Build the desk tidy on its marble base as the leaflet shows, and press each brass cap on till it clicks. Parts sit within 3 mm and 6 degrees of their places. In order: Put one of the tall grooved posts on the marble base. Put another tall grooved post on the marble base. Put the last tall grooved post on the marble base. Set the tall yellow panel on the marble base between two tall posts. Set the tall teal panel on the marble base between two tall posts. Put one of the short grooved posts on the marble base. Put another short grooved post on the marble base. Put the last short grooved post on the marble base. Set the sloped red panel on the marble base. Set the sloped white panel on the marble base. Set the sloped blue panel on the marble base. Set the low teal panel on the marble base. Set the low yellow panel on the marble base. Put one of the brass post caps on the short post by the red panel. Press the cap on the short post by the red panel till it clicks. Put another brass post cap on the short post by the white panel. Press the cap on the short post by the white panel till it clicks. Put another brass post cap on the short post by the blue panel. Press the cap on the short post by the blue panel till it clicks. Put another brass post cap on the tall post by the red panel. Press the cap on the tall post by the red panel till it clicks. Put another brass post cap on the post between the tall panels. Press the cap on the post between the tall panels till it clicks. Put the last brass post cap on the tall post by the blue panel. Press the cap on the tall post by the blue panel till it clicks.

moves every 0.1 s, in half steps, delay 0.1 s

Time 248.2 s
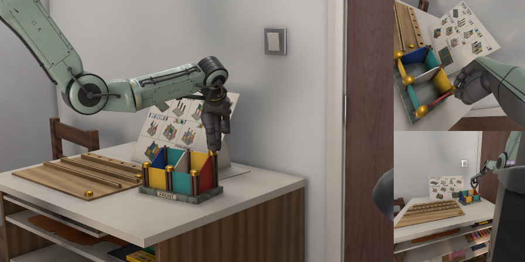C513 R509622700503600501511499599004t519546646i530570649m508569649r486549572e431570636

hold
Rr500500501
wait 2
R495522495t501499501i500501500m500499500r500500501
R495498495t501496502i500502500m500502500r500499503
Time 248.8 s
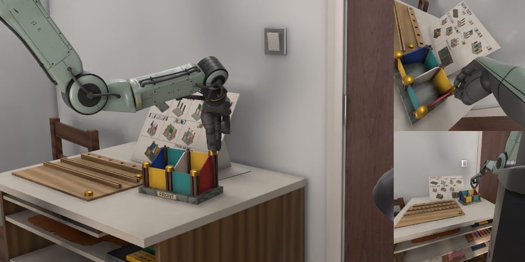C513 R509622700503600501511499599004t519546646i530570649m508569649r486550574e431570636

R496488499t500490502i500506500m500507500r500499505
R492482502500498500500t500486502i500509501m500511500r500499505
R480474510500494500500t500489501
R464472521500490500500
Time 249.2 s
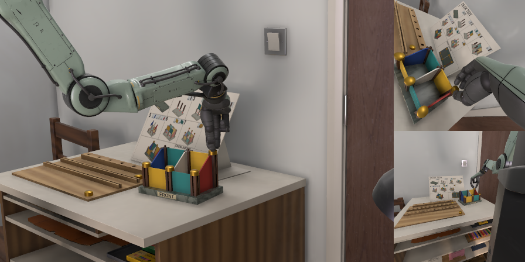C513 R508620700501600499511500599019t519538648i530576649m508576649r486548578e430571635

R445476534500484500500i500502500
R432484544501478502500
R419488552501474502500
R412492556501474502500
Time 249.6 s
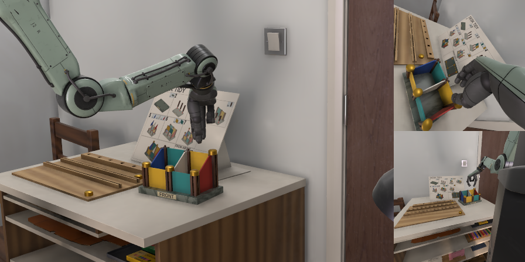C513 R497614707502600500499500600030t519532648i530580650m508581650r486548580e426572637

R410502557501474502500
R412512556501472502500
R417522553501472502500
R421530550501474502500
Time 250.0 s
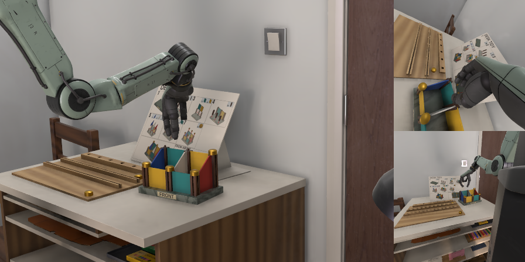C513 R477614719501600500478500598030t519532649i530581650m508581650r486548580e420574641

R421536550501474502500
R419542552501474502500
R426548546501474502500
R438554538500476500500
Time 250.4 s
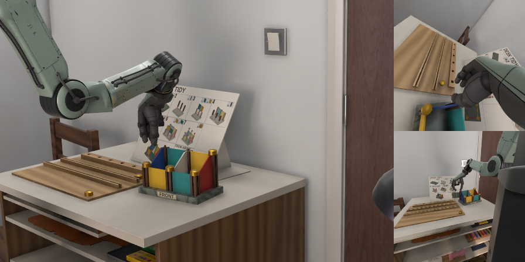C513 R459622731500600499459501591030t519532649i530581650m508581650r486548580e415574646

R456564529502480499500
R472570518502484501500
R486564508
R498552501502496499500
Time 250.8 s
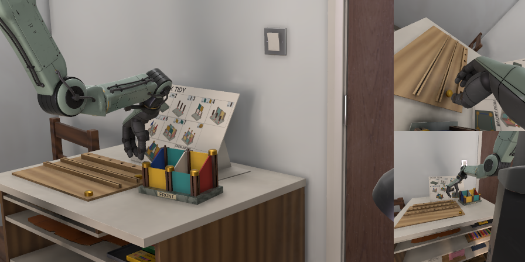C513 R448636737500600499445501583030t519532649i530581650m508581650r486548580e414573650

R501536498
R500520500
R500510500
R500502500500500500500
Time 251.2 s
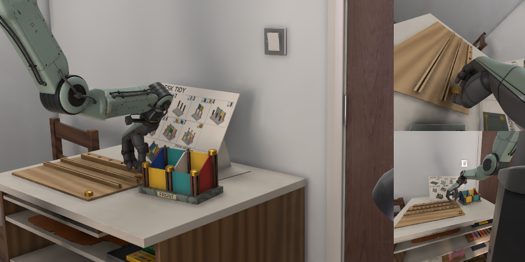C513 R448645738500600500443500582030t519532649i530581650m508581650r486548580e415572651

hold
hold
hold
R502504501
R504508505
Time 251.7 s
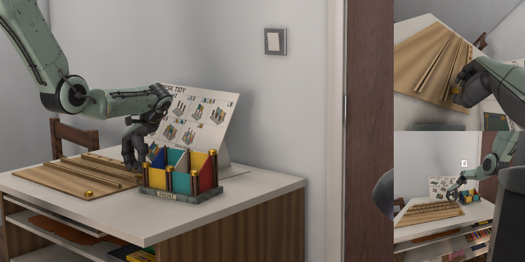C513 R448645738500600500443500582030t519532649i530581650m508581650r486548580e415572651

R506514507
R506520507
R504524505
R501524502t500502500i500498500m500499500
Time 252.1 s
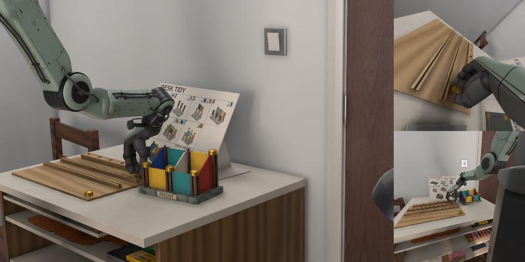C513 R449649739500600500443500582030t519532649i530581650m508581650r486548580e417571653

R500516500t500505500i500495500m500495500
R500508500i500495500
Rt500504500i500494500m500495500
Rt500504500i500494500m500495500
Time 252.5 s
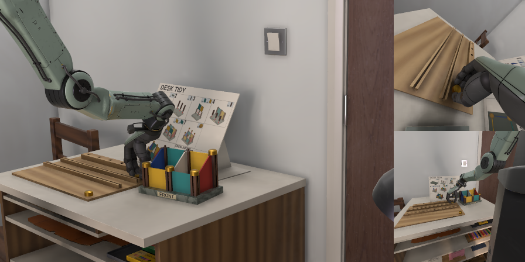C513 R449651739500600500443500582022t520535649i531577650m508576650r486548580e418570654

Rt500504500i500494500m500495500
Rt500499500i500498499m500498500
Rt500506498i499495498m500498499r500500499
Rt501514496i499492497m500496497r500500497
Rt502519494i498490497m500493496r500500496
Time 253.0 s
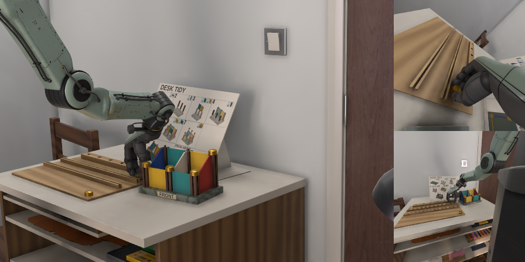C513 R449651740500600500443500582019t520536649i531575650m508573650r486548579e418570654

Rt502518495
R499502498i498490497r500500497
R499494498r500500497
R501480498r500500497
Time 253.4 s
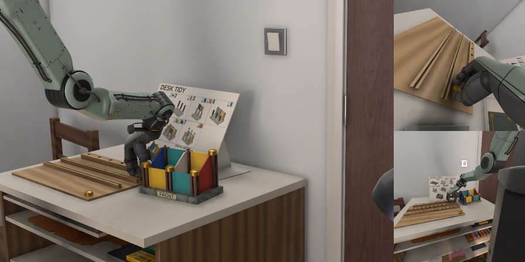C513 R449651739500600500443500582016t520538648i531574650m508573649r486548576e418570654

R503460497500502500500r500501497
R509446493500506500500r500501497
R518428489500512500500
R529416484500518500500r500501497
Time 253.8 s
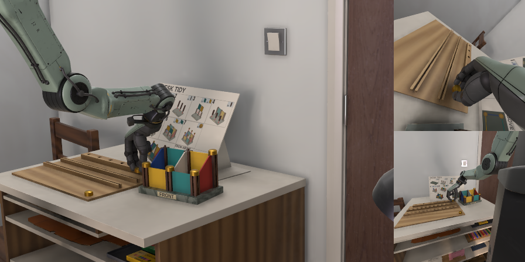C513 R450645739500600500444500583016t520538648i531574650m508573649r486549572e416572652

R537416477500524500500
R544420471498528501500
R551418469498530501500m500494498r500502499
R555422466500532500500
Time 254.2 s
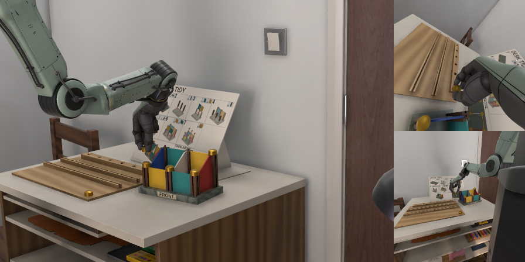C513 R458625734501600500460500592016t520538648i531574650m508573649r486550569e415574646

R557436465500532500500
R560454462500530500500
R570478459500532500500
R574500454498532501500
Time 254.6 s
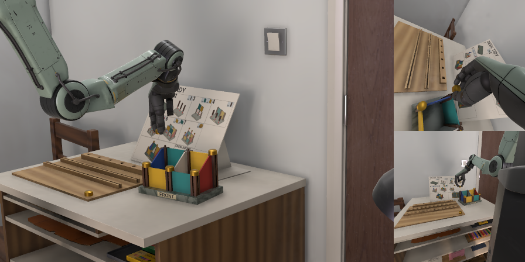C513 R471611726501600501483499599016t520538648i531574650m508573649r486552568e417574643

R569518458498528501500
R560530462500524500500
R546534472499518498500
R530532481499512498500
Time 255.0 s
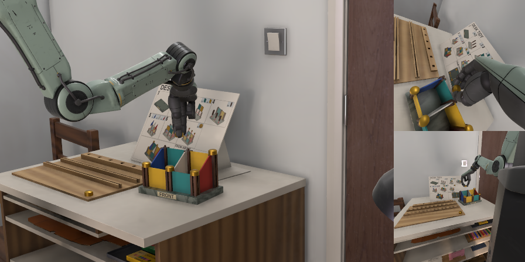C513 R484613718500600500503500600016t520538648i531574650m508573649r486552568e420574639

R516524489499506498500
R505516496
R500508500
hold
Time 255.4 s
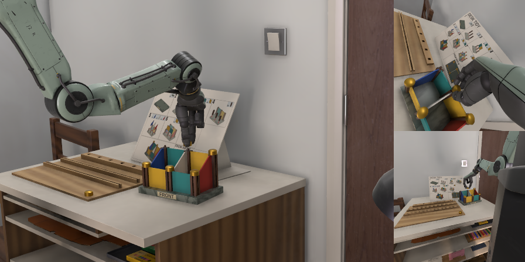C513 R490619714500600500511500599016t520538648i531574650m508573649r486552568e420575638

hold
hold
hold
R502502499499500502500
R501506498
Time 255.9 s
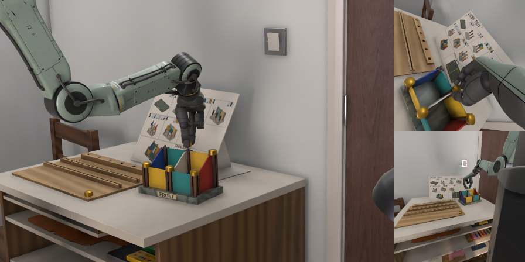C513 R490620714500600500511500599016t520538648i531574650m508573649r486552568e420575638

R501510498499500502500
R499510498
R500504500
R500502500
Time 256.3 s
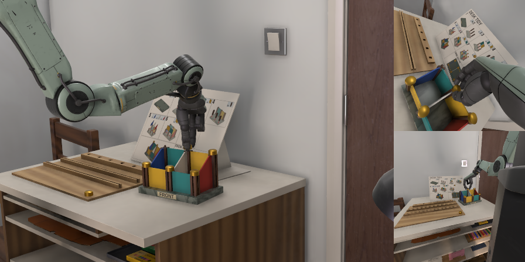C513 R490622714499600499511501599016t520538648i531574650m508573649r486552568e421574638

hold
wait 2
R500502500
R500504500t502513496i499492498m499495498
Rt500504499i500497499m500498499
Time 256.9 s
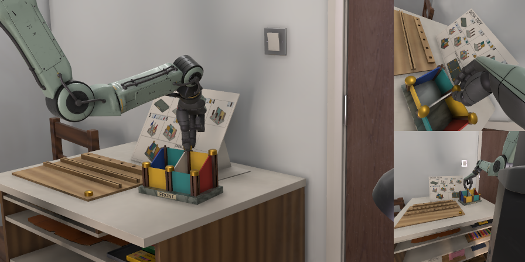C513 R490622714499600499511501599016t520538648i531574650m508573649r486552568e421574638

Rt500499500i500501500m500501500
R500500500
Ri499501500m500501500
Rt500499500i500501500m500501500
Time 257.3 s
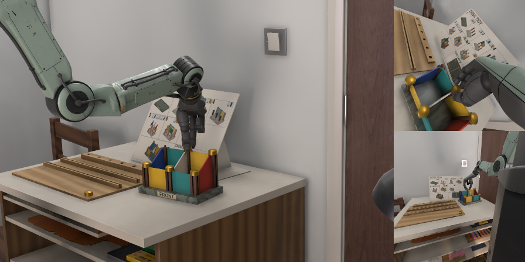C513 R490623714499600499511501599019t520536649i531576650m508574649r486552568e421574638

Rt500498500i500502500m500502500
Rm500502500
hold
Ri500501500m500501500r500499502
Rt500502500i499497499m500499500r500496512
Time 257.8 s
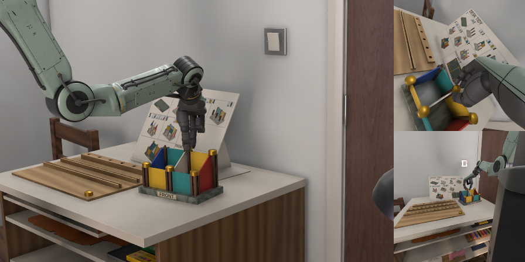C513 R490623714499600499511501599024t519534649i531578650m508576649r486552568e421574638

R499492498t500501500i499498499m500501500
R499484496t500505499i499496499m500499500r500498508
Rt500501500i500499500
R500496500t500504500i500497500m500496500
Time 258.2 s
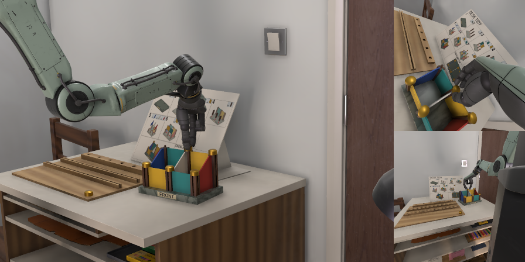C513 R490622714499600499511501599022t520535649i530576649m508577649r487548579e420574638

Ri500497501m500496501
Rt500503500i500496500m500496500
Rt500504500i500496500m500495500
Ri500497500
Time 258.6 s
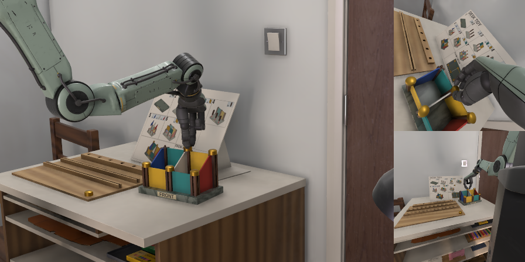C513 R490621713499600499511501599013t520540648i530572650m508573650r487548579e421574638

Rt500501500i500499500m500499500
Rt500505498i500498499m500498498r500501498
Rt501507498i500497499m500497498r500500496
R500502500t500505498i500498499
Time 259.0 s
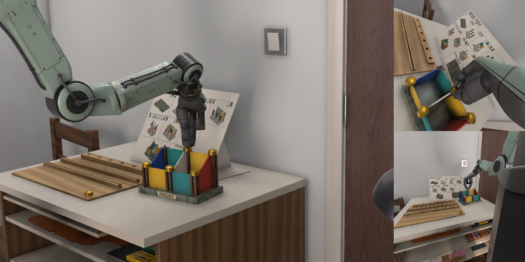C513 R490621713499600499511501599008t520542648i530569650m508570650r487548579e421574638

R500510500t500502499m500498499r500500497
R499518498t500502499r500500497
R498526499t500503500m500497499r500500497
R498534499t500504499i499499499r500501497
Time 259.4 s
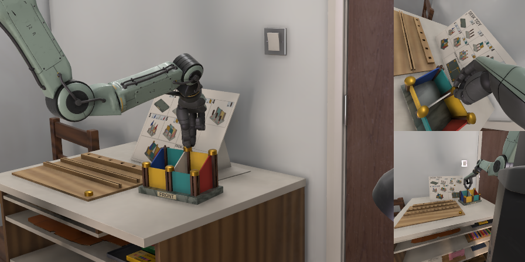C513 R491621714499600499511501599004t520546647i530568649m508570649r487548574e421574638

R497542497t500499501i499500500m500497499r500501497
R497548497t500498501r500502499
R498548499i500499500r500501501
Rt501499501i500498500r500500502
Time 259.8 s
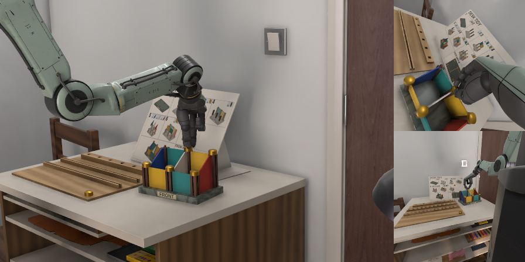C513 R491622714500600500511500599004t520547646i530569649m508571650r486550571e421574638

R495548497t500498501i500499500
hold
hold
hold
R495522495t500500501m500499500
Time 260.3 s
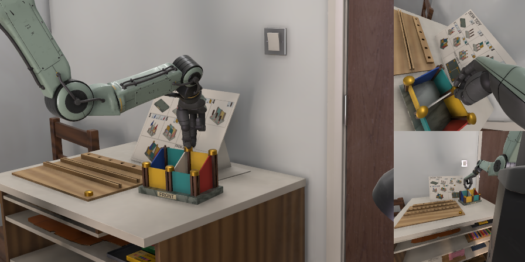C513 R491622714500600500511500599004t519546646i530569649m508570649r487550573e421574638

R495498495t500500501m500501500
R498490499t500499500i500501500
R493482498t500498500i500501500
R477476494502496499500t500498500i500502500m500501500
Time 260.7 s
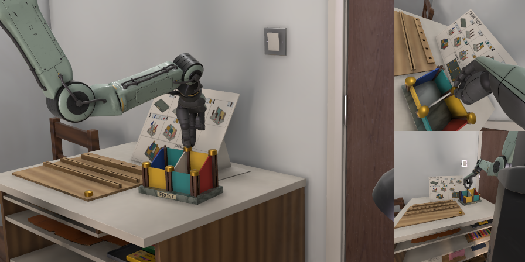C513 R490621714499600499511502599005t519546646i530569649m508571649r487550573e420575638

R462476492502490499500t500493501i500506500m500506500r500499502
R441482492500484500500t500488502i500509501m500509501r500499505
R422488489498478501500i500509501m500508500r500499505
R404496484500474500500t500493501r500500504
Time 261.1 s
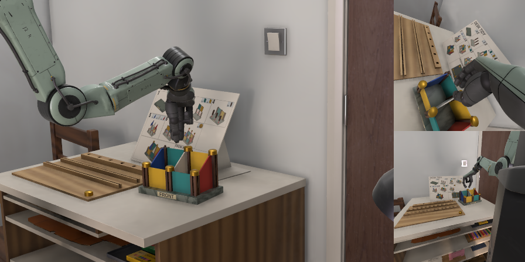C513 R480616712500600499502501600021t519537648i530576649m508578650r487548576e416576636

R395502480500474500500t500497501
R391508481501472502500t500498500r500500502
R395516482501472502500t500499500
R402526484499472502500
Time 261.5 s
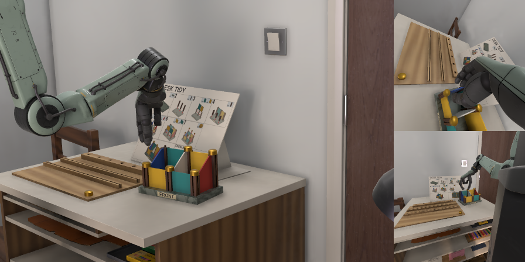C513 R457616708501600500481500598029t519532648i530580650m509581650r487548579e403581630

R408532484499472502500
R408540484501472502500
R406546483501474502500
R408548483501474502500
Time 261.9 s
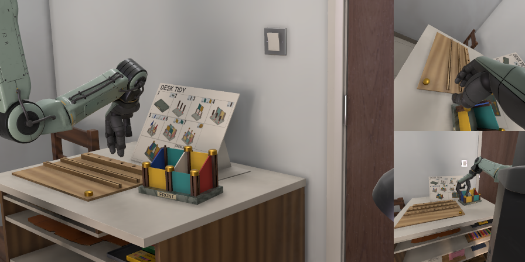C513 R437624704500600500461501592029t519532648i530580650m509581650r487548580e392583622

R413552485500474500500
R430558489500480500500
R450558491501484502500
R469554494
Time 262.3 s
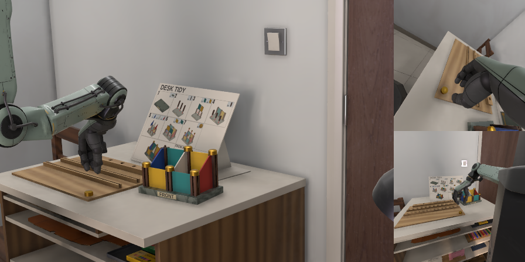C513 R419636701501600499446501584029t519532648i530580650m509581650r487548580e384584615

R485544498502496501500
R495530497
R499518498
R500510500
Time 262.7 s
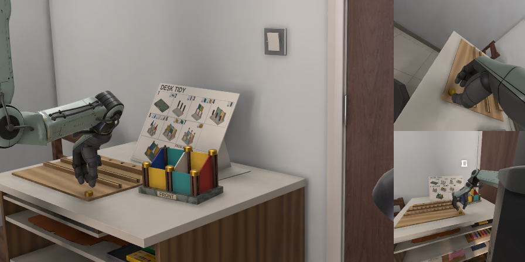C513 R416644700500600500443500582029t519532648i530580650m509581650r487548580e382583613

hold
hold
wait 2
R500508500
R500518500
